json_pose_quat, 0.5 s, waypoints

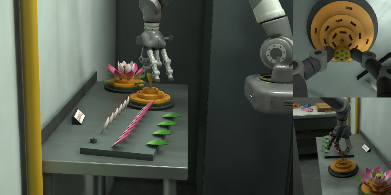R 523 -197 133, 0 -1 -100, -50 86 0, 25, tips 0 -25 176, 30 106 171, 0 23 178, -30 106 171. Base. Camera 497 1747 527, 2 -97 -25, -100 -3 2
{"arm": {"position": [0.523, -0.197, 0.133], "rotation": [0.002, 0.261, -0.965, 0.002], "gripper": 0.025, "thumb": [0.000, -0.025, 0.176], "index": [0.030, 0.106, 0.171], "middle": [0.000, 0.023, 0.178], "ring": [-0.030, 0.106, 0.171]}, "base": [0.000, 0.000, 0.000]}

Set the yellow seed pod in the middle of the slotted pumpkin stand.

{"arm": {"position": [0.523, -0.197, 0.122], "gripper": 0.010, "thumb": [0.000, -0.021, 0.175], "index": [0.030, 0.106, 0.170], "middle": [0.000, 0.016, 0.176], "ring": [-0.030, 0.106, 0.170]}, "base": [0.000, 0.000, -0.001]}
